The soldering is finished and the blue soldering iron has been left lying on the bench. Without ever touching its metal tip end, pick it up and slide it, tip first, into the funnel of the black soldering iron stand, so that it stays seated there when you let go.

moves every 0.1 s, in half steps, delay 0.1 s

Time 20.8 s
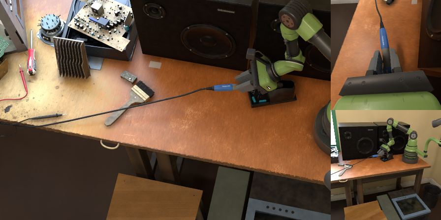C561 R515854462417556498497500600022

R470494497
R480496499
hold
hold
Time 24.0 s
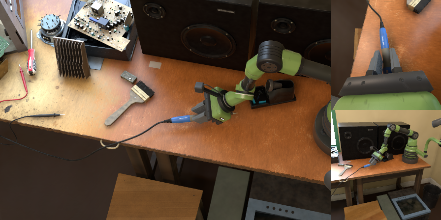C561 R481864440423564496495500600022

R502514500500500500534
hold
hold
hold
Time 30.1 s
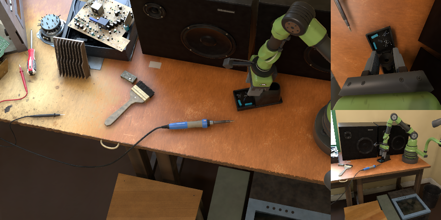C561 R526860461479598498496502600036

R478502497
R484500499
hold
R496500500
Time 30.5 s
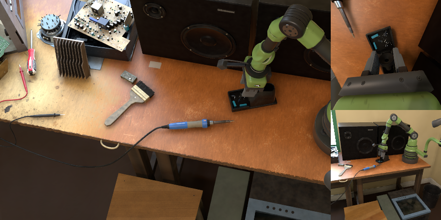C561 R522860461479598498496502600036

hold
hold
R500500500498500500520
hold
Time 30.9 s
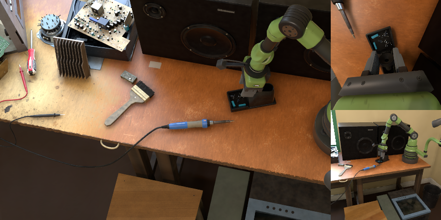C561 R522860461479598497496502600037

hold
hold
R496490500
R492468496498498504500
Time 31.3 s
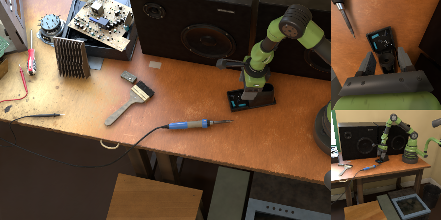C561 R522860461479598497496503600056

R476446489496498510500
R455432474493496518500
R437440464491496522500
R428462459493496524500
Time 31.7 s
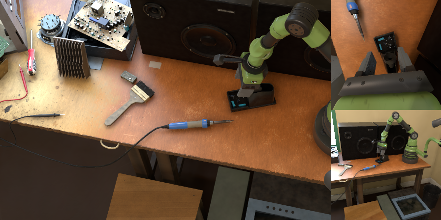C561 R517851458473596494495505600056

R429488461495498524500
R433504464497500522500
R435512468499502522500
R439514470501502520500
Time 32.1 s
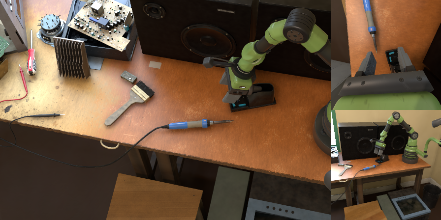C561 R505849452460591491493507599056

R443516472503502518500
R447518474505502516500
R447518472505502516500
R447516472505504516500
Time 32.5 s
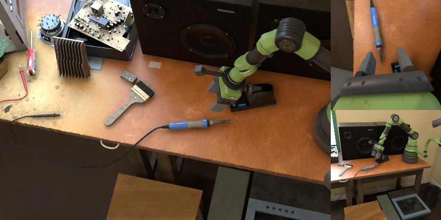C561 R495852447451587493493505600056

R447514468505504516500
R445510466505504518500
R447506468505502518500
R455500472503502516500
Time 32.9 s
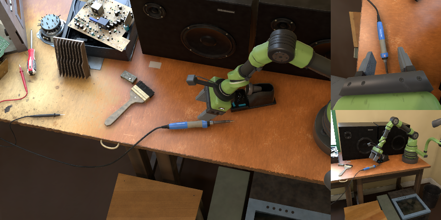C561 R485854441442582496495501600056

R469498481502500512500
R484498489
hold
hold
